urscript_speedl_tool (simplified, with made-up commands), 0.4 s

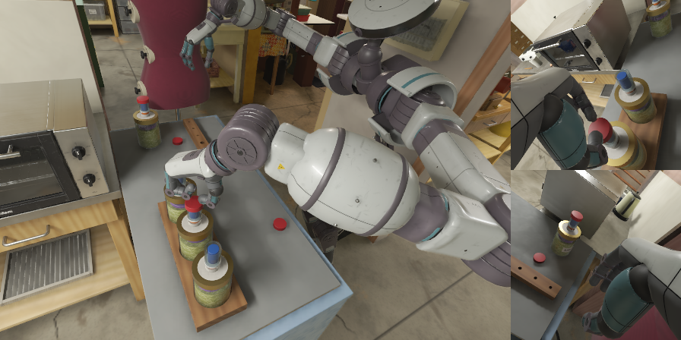R -190 416 1145, 0 100 1, -86 0 -51, 47, tips 22 24 153, 34 91 155, 9 92 155. L -89 451 410, -1 100 1, 95 2 -31, 9, tips 24 -36 133, 27 -75 135, 9 -54 93. Camera 673, 7 64 76, 99 -11 0

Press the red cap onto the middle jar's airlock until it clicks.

right: speedl(in_tool([0.000, 0.000, 0.000, 0.00, 0.00, 0.00]), a=5)
right: rq_move(154)
right: set_thumb([0.000, 0.000, 0.000])
right: set_index([0.000, 0.000, 0.000])
right: set_middle([0.000, 0.000, 0.000])
left: speedl(in_tool([0.000, 0.000, 0.024, 0.00, 0.00, 0.00]), a=5)
left: rq_move(255)
left: set_thumb([0.001, -0.020, -0.006])
left: set_index([0.003, 0.016, -0.008])
left: set_middle([0.000, 0.003, -0.007])
